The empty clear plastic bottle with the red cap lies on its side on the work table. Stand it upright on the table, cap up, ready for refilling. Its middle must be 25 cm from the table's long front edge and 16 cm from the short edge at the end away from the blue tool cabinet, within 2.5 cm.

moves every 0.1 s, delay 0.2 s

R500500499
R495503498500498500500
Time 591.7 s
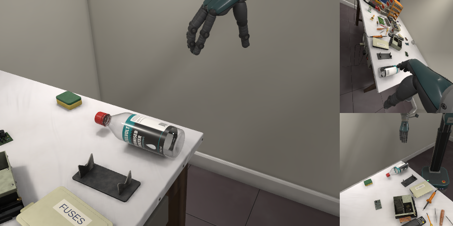C535 R530570411500600501405500469096t515488623i521606624m504606625r487607622l472604602e611465429

R486509497499496499500
R473519495498491497500
R461528495497487495500
R455534494497484495500
R453536494497482495500
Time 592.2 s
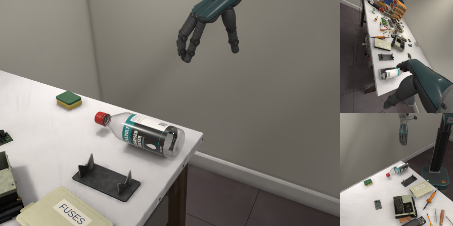C535 R520577410504600498409503459096t515488623i521606624m504606625r487607622l472604602e599474436

R456535493496481495500e458572525
R459535494496481495500e464583521
R466532496496482495500
R474528499497484496500
R480525501497486496500e488602497
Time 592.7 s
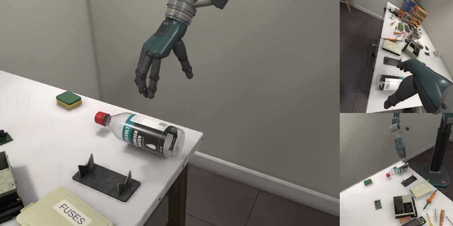C535 R499595407515599495427508432096t515488623i521606624m504606625r487607622l472604602e579510447

R481526501497485496500
R481528498497483495500
R486525498497484495500
R491517498498488497500
R497507499499493499500
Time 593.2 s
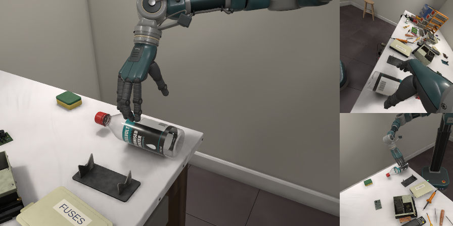C535 R489608408525597495448509415096t515488623i521606624m504606625r487607622l472604602e568551438

R501502500
hold
R502499499500500500500
hold
hold
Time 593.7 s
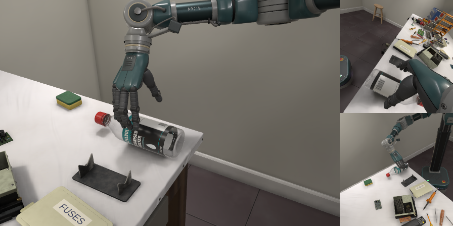C535 R488610409527596495453509412096t515488623i521606624m504606625r487607622l472604602e564554435

hold
hold
R503498499
hold
hold
hold
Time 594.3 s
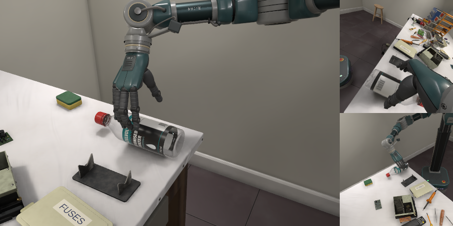C535 R488610408527596495454509412096t515488623i521606624m504606625r487607622l472604602e565553435

R499507502
R497516505
R494527506501500500500
R491532506
R491532505
R492528505t500502501i500498501m500497500r500497500l500498501
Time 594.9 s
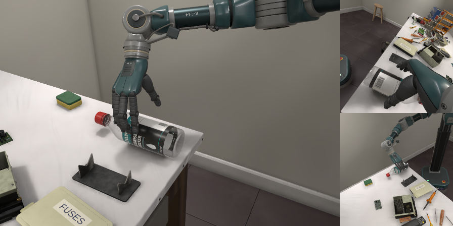C535 R486618410527596496453509412096t515488623i521606624m504606625r487607622l472604602e561558431

R494521504t500505501i500495501m500495500r500495500l500497502
R496515502t500504501m500495500r500495500
R499507500t500505501i500495500m500495500r500495500
Rt500505501i500498500m500499500l500497502
Rt500510502i500496501m500499500
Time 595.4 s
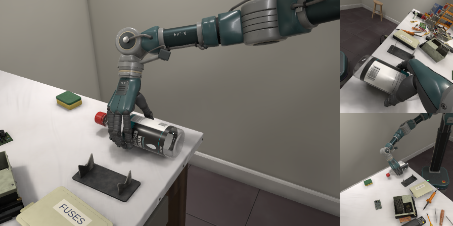C535 R482630413527596496453509412094t515492624i521601625m504601625r488602622l472602604e555562423

Rt500504500i500497500m500496500r500497500l500497502
Rt500507499i500492500m500490500r500492500l501494503
Rt500507499i500490500m500488500r500488500l501491504
Rt500509499i500490500m500489500r500489500l501490503
Rt500503500i500498500m500499500r500494500l500494502
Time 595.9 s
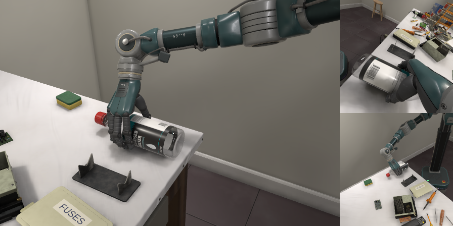C535 R482630413527596496453509412076t515502625i521593626m504594625r488594622l472596607e555562423

Rt500507500i500498500m500501500l500499500
Rt500511500i500496500m500500499l499500500
Rt499511500m500499500r500499500l501500500
Rt499512500i500492500m500496500l501498500
Ri500491500m500496500r500498500
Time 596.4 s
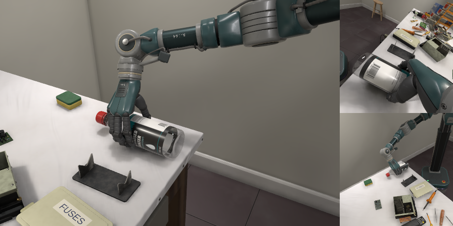C535 R482630413527596496453509412066t516507624i521588626m504588625r488587622l472590609e555562423

Rm500496500
Rl500498500
R502493499r500498500
R502483499t500511500
R501472500501500504500
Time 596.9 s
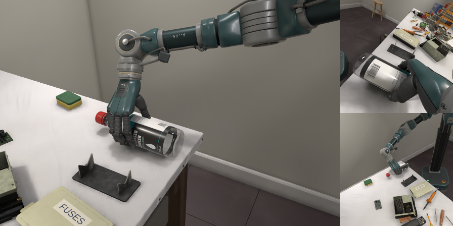C535 R482630413527596496453509412063t515508624i521587626m504586625r488586622l473588609e555562424

R501464500504499510500
R500463500507499515500t500511499i500492500m500497500r500498500l500498501
R498467500508499518500
R495474500508498518500
R493480500508498518500t500509500i500494500l501500500
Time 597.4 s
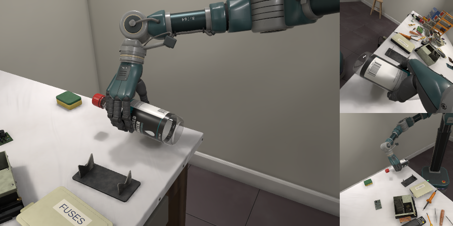C535 R481616413513599503453508412060t515510625i521586626m504585625r488585622l472587609e565553436

R490483500508498518500t499507500i500495500m500499500
R489484501508499518500t499505500i500496500e513489510
R487485502508499518500t499504500i500497500
R486487502508499518500i500496500
R485488502508498518500t500507500i500495500
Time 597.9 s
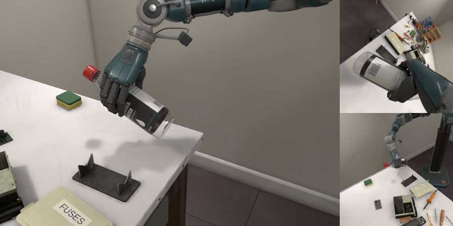C535 R475606414481597516454506412061t515509625i521585626m504585625r488584622l473587609e573546442

R485491502508498518500t500510500i500494500
R484493502509498518500t500512500i500493500m500498500
R484496502509499518500
R484497502508499518500t500511499
R486500502508498518500l499500500
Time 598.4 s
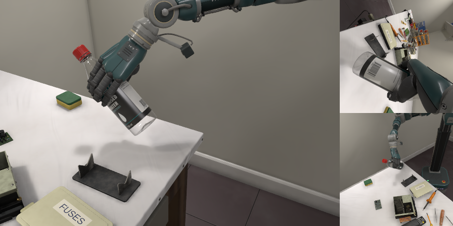C535 R465601416452583528455504411061t515509625i521585626m504585625r488584622l473587609e575543444

R486501501508498519500
R487503501509498518500t500508500i499494500
R488503501509499518500t500506500i499496500m500499500l500499500
R490504500509499518500t500504500i500497500
R493505500508498519500t500503500r500500499l501499500
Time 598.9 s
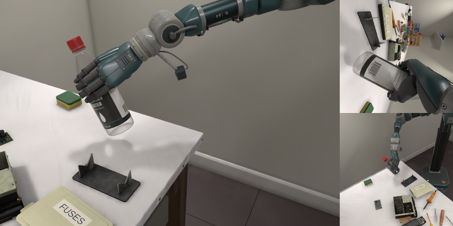C535 R456601417429560536457503410060t515510624i521585626m504585626r488584622l472588609e576550443

R495506500508498519500i500496500
R497505500508498516500t500506500i500495500l500499500
R499505499506499512500t500509500r500499501
R500501500504500508500t500510500i500494500
R501501499502500504500l500499500
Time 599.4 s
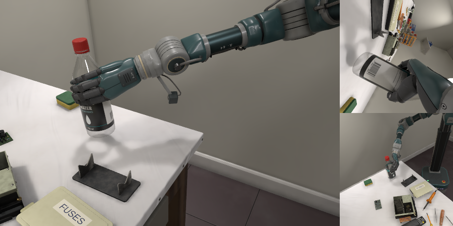C535 R452603418414531540459502409062t515508624i521585626m504585626r487585621l472587609e581566437

Rt500509500r500499500
hold
R502499499
R502500499t500507500l500498500
R501505499
R500512499
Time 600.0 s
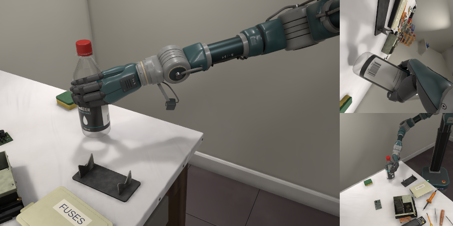C535 R452603418412525541459502409061t516509625i521585626m504585626r487584622l472586609e582568436

R500515499
R501515499t499509500l500498501
R501512498
R501508499r500499500
R502507499t502510500l501499500
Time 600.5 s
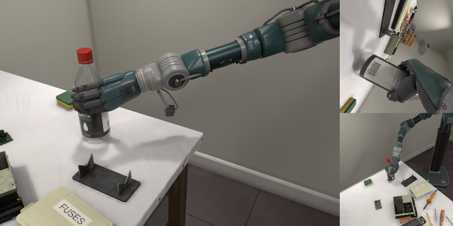C535 R451609418412525541459502409061t515509625i521585626m504585626r487584622l471585609e580570434

Rt504510500m500498500l502499500
Rl503499500
hold
hold
Rt502504500i500497500m500500499l501499500
Rt499500500i500501500m500501500l499500500
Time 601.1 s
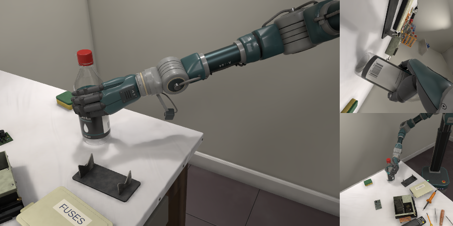C535 R451610418412525541459502409060t513509625i521585626m504584626r487584622l472586609e580570434

Rt500499500r500501500l499501500
Rt500499500i500502500m500502500r500502500l499502500
Rt501498500i500502500m500503500r500503500l501500501
Rt501498500i500503500m500503500r500504500l501501500
Rt501491500i500508500m500509500r500510500l501506499
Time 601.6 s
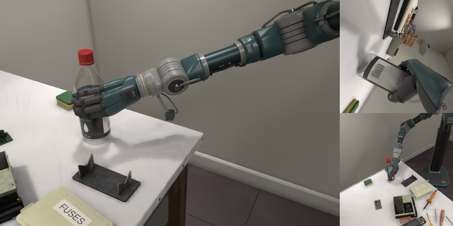C535 R451611418412526541459502409065t513506624i521587626m504586625r487585622l470589609e580570434

Rt502485499i500513500m500514500r500513500l500511496
Rt502482498i500513500m500517500r500515500l502515493
Rt502489498i500508499l501511494
Rt501496499i500505498r500508500l501506497
hold
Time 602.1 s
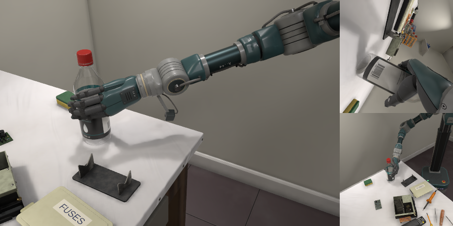C535 R451611418412526541459502409096t515487623i521602625m504604626r487603622l472603603e580570434

R505497497
R510495494
R518491490
R527486486
R534481484
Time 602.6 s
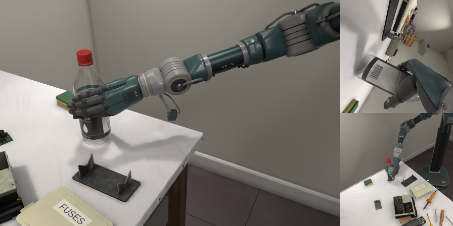C535 R454610416412525541459502409096t515487623i521601626m504606626r487607622l472605602e584573433

R536477483e537515496
R532477485
R525480488
R516487492
R508494496
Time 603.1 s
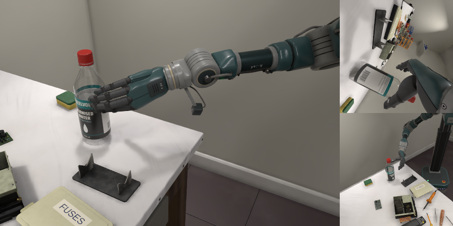C535 R470600410412526541459502409096t515487623i521601626m504606626r487607622l472605602e601580431

hold
hold
hold
R501499499
hold
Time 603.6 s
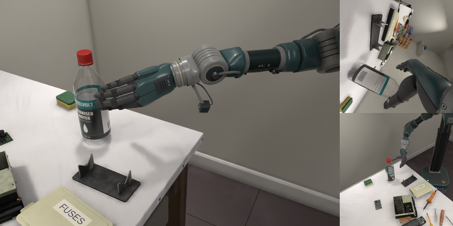C535 R472599409412525541459502409096t515487623i521601626m504606626r487607622l472605602e603581431

hold
hold
hold
hold
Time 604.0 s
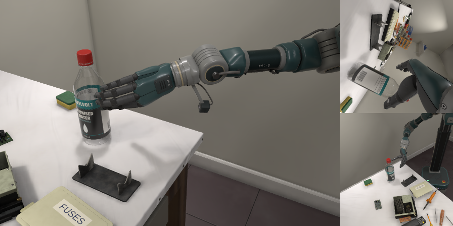C535 R472599409412525541459502409096t515487623i521601626m504606626r487607622l472605602e603581431

hold
hold
hold
hold
hold
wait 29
done
